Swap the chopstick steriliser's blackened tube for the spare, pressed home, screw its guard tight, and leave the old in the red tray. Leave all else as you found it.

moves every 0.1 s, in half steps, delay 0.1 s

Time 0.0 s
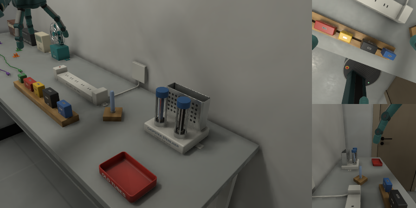C530 R405560457507600505565499424148t500416653i573542653m427542653e395531383

hold
B504500495
B513500484
B526499467
R510504502 B537498452
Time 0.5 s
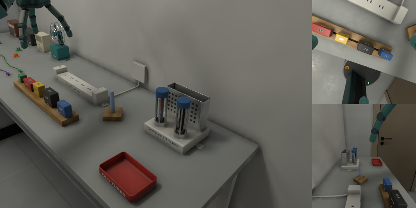C530 R411560457508600505563499422148t500416653i573542653m427542653e399531384

R517504503 B547497440
B553497435
R509500497 B556497431
B554497432
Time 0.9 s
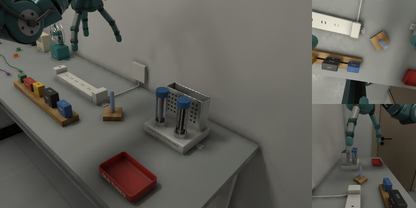C530 R457561454508600503548499412148t500416653i573542653m427542653e427531384

B550497435
B543497445
B533498458
R493498501 B522499475
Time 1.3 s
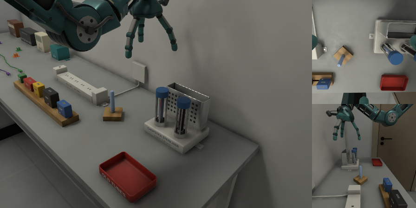C530 R500561441508600502531499405148t500416653i573542653m427542653e459531378

B509499491
R487496504
hold
hold
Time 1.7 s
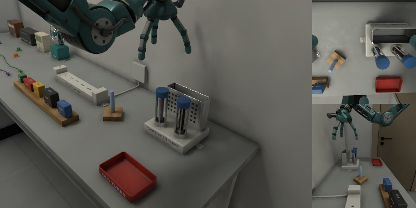C530 R506560439508600502528499404148t500416653i573542653m427542653e467531376

hold
hold
hold
hold
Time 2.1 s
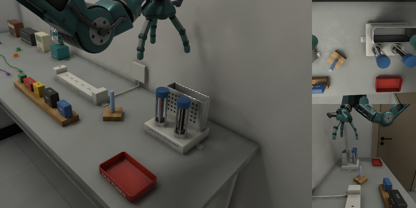C530 R506560439508600502528499404148t500416653i573542653m427542653e466531376

hold
R505504487500514500500t500503500i498499500m502499500
R516512474501530501500t500508500i493496500m507496500
R521516467501536504500t500512500i490494500m510494500
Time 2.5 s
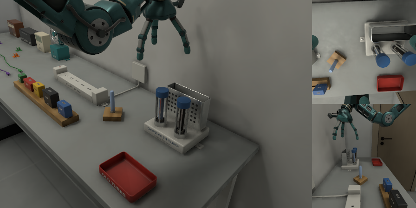C530 R506561437508600501521499402148t500417653i572541653m428541653e466532375

R521514467501536504500t500511500i490494500m510494500
R519512468501536501500t500508500i491495500m509495500
R517514468501536501500t500505500i491495500m509495500
R518514469500536503500t500504500i491495500m509495500
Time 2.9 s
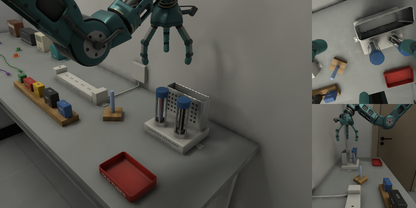C530 R511564431506600501497501400124t500430653i561535653m439535653e465536370

R519514468500534503500t500505500i491495500m509495500
R521516467501534501500t500507500i491495500m509495500
R522518462500536503500t500508500i490494500m510494500
R527520456501536504500t500509500i490494500m510494500
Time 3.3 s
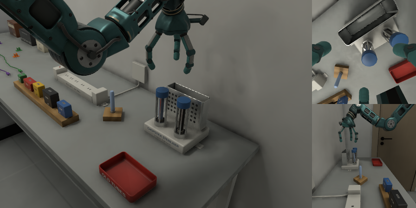C530 R514567424504600500472501404104t500436653i550529653m450529653e464539366

R531524446501536504500t500508500i490494500m510494500
R534528437500536503500t500508500i491495500m509495500
R537528437500534503500t500508500i495497500m505497500
R531524449501526501500t500509500i497498500m503498500
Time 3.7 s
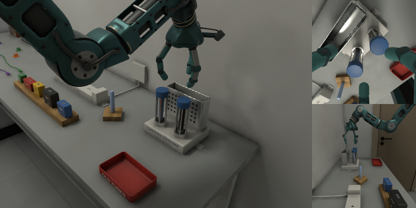C530 R522573411501600500444500417077t500447653i538522653m462522653e464542360

R522518462500520500500t500503500
R511510479t500511498i484491496m516491496
R503502494t500502500i499500500m501500500
R500498500500500500500t500503500i499500500m501500500
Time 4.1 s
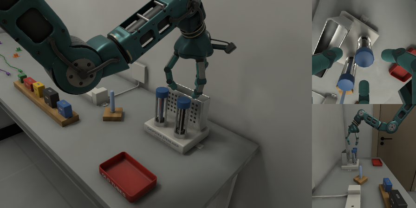C530 R526576404500600500434500425059t500457652i530517652m470517652e464543356

Rt500501500i507504501m493504501
R499502501t500503500i497498500m503499500
R493522501500502500500t500505500
R487540501500504500500t500505500i496498500
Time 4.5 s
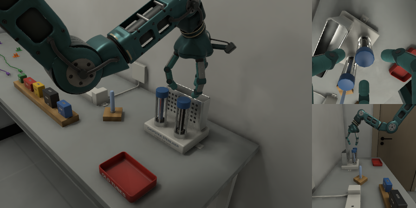C530 R526577405500600500434500425061t500459652i532519652m468519652e464543356

R487544501500504500500t500505500i496498500m504498500
R493540501500504500500t500505500i496498500m504498500
R497532500t500505500m504498500
R500526500500502500500t500505500i496498500m504498500
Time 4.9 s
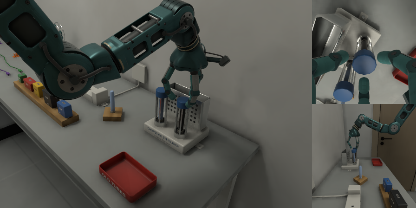C530 R524586405500600500432500427049t500465652i527516652m473516652e461545355

R500514500t500505500i496498500m504498500
Rt500505500i496498500m504498500
Rt500505500i496498500m504498500
Rt500505500i501500500m504498500
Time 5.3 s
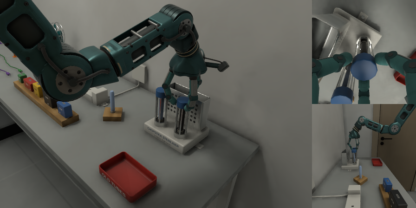C530 R524588405500600500431500427039t500471652i524514652m477514652e460546354

Rt500502500m499500500
Rt500515494i480488490m520489490
Rt500527486i464479477m534481477
Ri467481479
Rt500529484i464479475m536480474
Rt500530482i462478472m537479471
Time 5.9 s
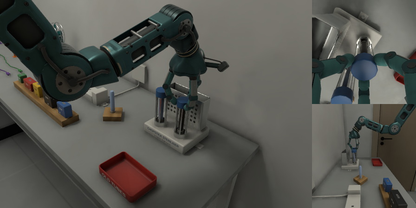C530 R524588405500600500431500427033t500475651i522513652m479512652e460546354

Rt500534479i459476466m541477466
Rt500537476i456474461m543475461
Rt500538475i454474458m545474458
R500496500
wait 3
R499494499500492500500
R500494497500460500500
R500494497500426500500
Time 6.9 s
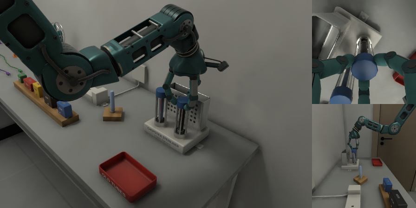C530 R524588405500600500436500423033t500475651i522513652m479512651e460546354

R500494497501410499500
R501496499501406499500
R501496499500404500500
R501496499501406501500
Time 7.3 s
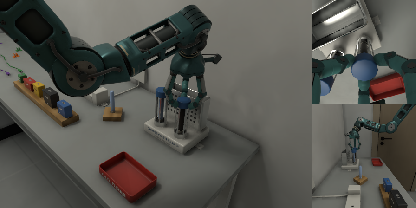C530 R524588405500600500495500400033t500476651i522513652m479512651e466543354

R501496499501406501500
R500496500500406500500
R500496500500406500500
R500496500501414501500
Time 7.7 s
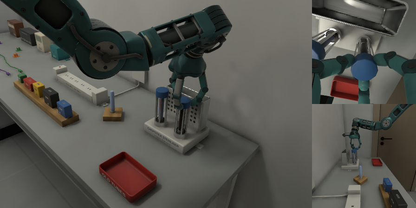C530 R524588405501600500560499420033t500476651i522513651m479512651e475536357

R500496500500446503500
R499496501499478501500
hold
hold
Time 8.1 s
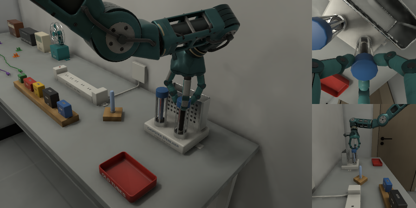C530 R524588404500600500583500444033t500476651i522513651m479512651e481529362

R500496500500502500500t500530483i462479472m537479472
R500496500500506500500t500511495i485492493m515492493
R500496500500510500500t500499500i500500501m500500501
R500496500500518500500t500499500i501500500m499500500
R500498500500554500500t500499500i501501500m499501500
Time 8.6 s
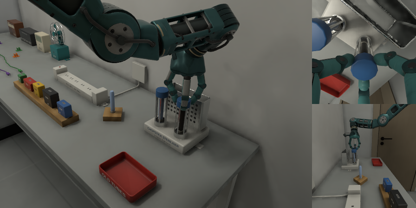C530 R524588404500600500580500441035t500474651i523513652m478512652e481530361

R500500500500592500500t500499500i501501499m499500499
R499500499500608500500t500495500i505503500m495503499
R499500499500612500500t500493500i505503500m494503499
R497500500501612499500m494503500
